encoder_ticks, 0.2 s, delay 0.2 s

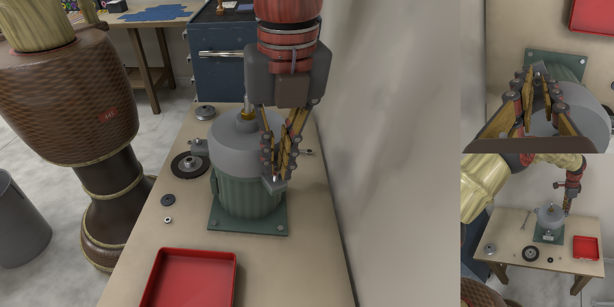R joints 4 46 16 65 0 53 50, 772 -47 916, 0 0 -100, -81 -59 0, 12. Torso joints 254. Camera 881 -316 1191, -45 60 -66, 83 55 -6
2091,2571,2227,2783,2050,2652,2615,12,254

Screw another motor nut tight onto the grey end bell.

2093,2580,2229,2778,2050,2645,2612,9,254
